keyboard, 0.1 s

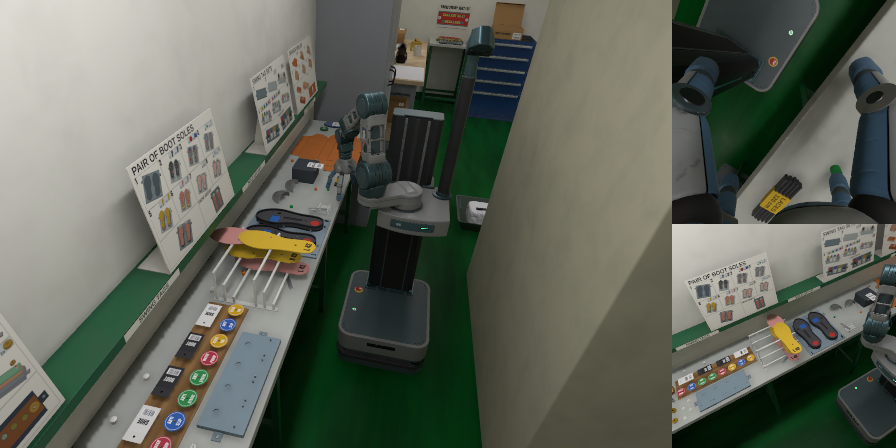R 100 973 1727, 9 100 -3, -92 9 38, 160, tips 0 -93 157, 93 0 158, 0 93 157, -93 0 158. Base. Camera 1855, 3 56 83, 100 -5 0

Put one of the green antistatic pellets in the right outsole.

> x8
